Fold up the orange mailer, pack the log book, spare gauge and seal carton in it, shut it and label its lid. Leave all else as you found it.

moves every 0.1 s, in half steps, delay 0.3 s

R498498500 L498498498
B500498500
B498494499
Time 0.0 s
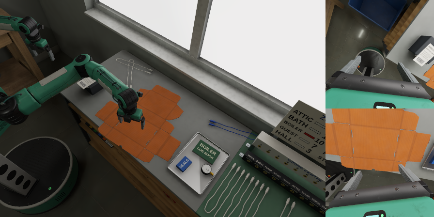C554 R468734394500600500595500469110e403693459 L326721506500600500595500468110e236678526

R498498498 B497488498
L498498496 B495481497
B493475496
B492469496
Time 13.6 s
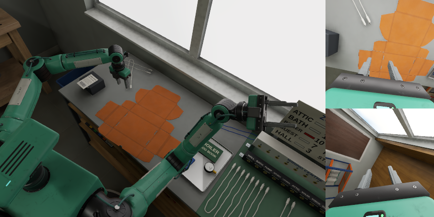C554 R600620333575449458502438578049e522732342 L451727455506600496583493444050e358678434

R501478528556446490500e525478489
R498478534557444493500e528476487
R495478542559442497500e528474487
R490478551558440501500e528474485
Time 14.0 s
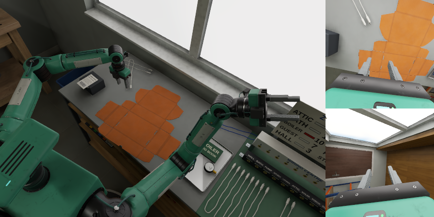C554 R601617337584457468473415544049e528728340 L451727455506600496583493444050e358678434

R483478560556436505500e530474481
R472484583551434508500e528476481
R449500627535436512500e524480481
R426532668505448513500e516494484
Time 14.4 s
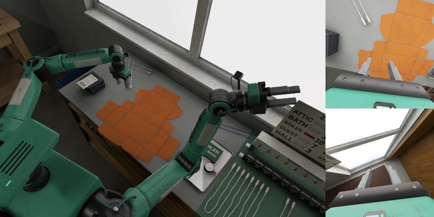C554 R600612347593464490463408487049e534721337 L451727455506600496583493444050e358678434

R413566687475464505500e505508489
R410596685460476499500e499518492
R409622672454480497500e497520494
R409644658452482496500e497522492
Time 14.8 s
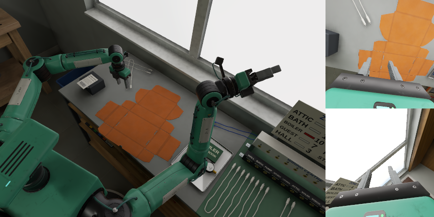C554 R590613374593471524486413453049e539717333 L451727455506600496583493444050e358678434

R409662640452484498500e497520492
R409672626455480503500e501512492
R408664614466472516500e509492495
R413634592482468534500e514466502
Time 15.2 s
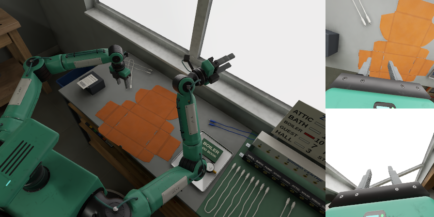C554 R570640413587482546490402481049e539721332 L451727455506600496583493444050e358678434

R422600567492470547500e518452502
R432582546496476554500e520442502
R440576529493482558500e520440500
R448576514491490557500e518442498
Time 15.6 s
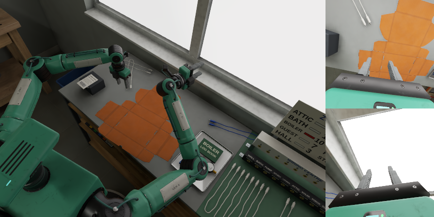C554 R550674438577506564504400503049e541719330 L451727455506600496583493444050e357678434

R453574503489498557500e517444496
R461572491485504557500e515442496
R464570478483510554500e513448493
R470566468484516552500e511452493
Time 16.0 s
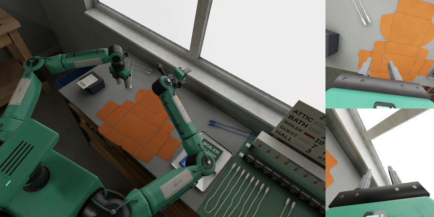C554 R537693446559538572544411510049e545707330 L451727455506600496583493444050e357678434

R476562461482522550500e509450495
R481554457480526546500e507452495
R484548452481528544500e507458493
R484540448481530542500e507460489 Le508502501
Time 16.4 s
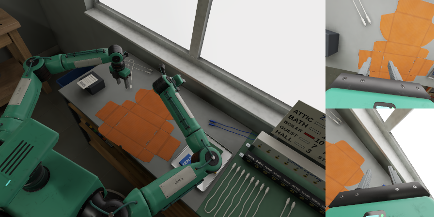C554 R529709442542566562577438513049e549695328 L451727455506600496583493444050e357678434

R486534448479532538500e505462491 Le508504501
R490528450480534534500e503466492
R492522451480534532500e503468490
R492516453483532528500e503468488
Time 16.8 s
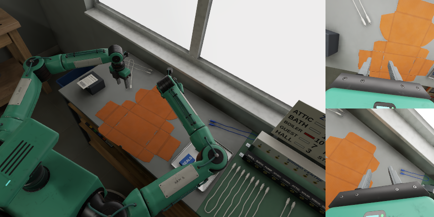C554 R526720432528586543595469501049e551685325 L451727455506600496583493444050e358678434

R491510455483532524500e501472492
R491506459483530522500e501478492
R492504463485528520500e501480494
R494502467488526517500e501482494
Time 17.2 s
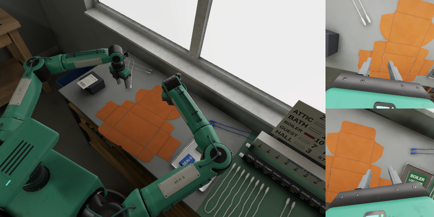C554 R524726422514596524597491478049e552677322 L451727455506600496583493444050e358678434

R493500471488522515500e501488494
R495498477490518513500e498488500
R496498481491516509500e498490500
R496496483493512507500e498492502
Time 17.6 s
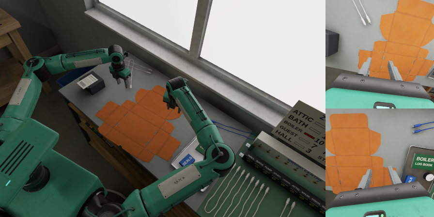C554 R522727413503599512590502457049e553672319 L451727455506600496583493444050e358678434

R497498488495508505500e500498498
R497498494498504504500e497500506
hold
R498498498
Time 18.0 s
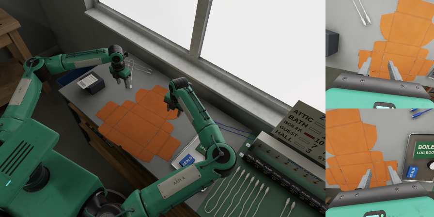C554 R522727409496600505584506446049e553669317 L451727455506600496583493444050e358678434

hold
hold
hold
hold
R498498498
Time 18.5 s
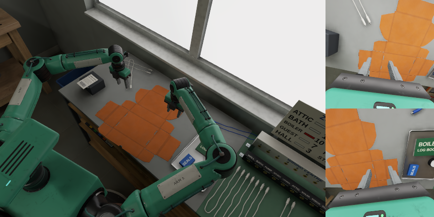C554 R522727409494600504583507445049e553669317 L451727455506600496583493444050e358678434

R496496498
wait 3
R498502498 L498500498
R498512498e498516504 L498512498e506518501
R498528498500502500500e498532504 L498528498e506534501
R500540498e499546506 L498540500e506546501
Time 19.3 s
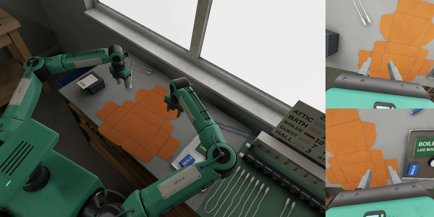C554 R521727409494600504583507445049e553668317 L451727455506600496583493444050e358678434

R500548500e499546506 L500548500e504546500
R498544498e499542506 L498544498e506544499
R498536498e498540504 L498536498e504540500
R498534498e498542504 L498534498e506540501
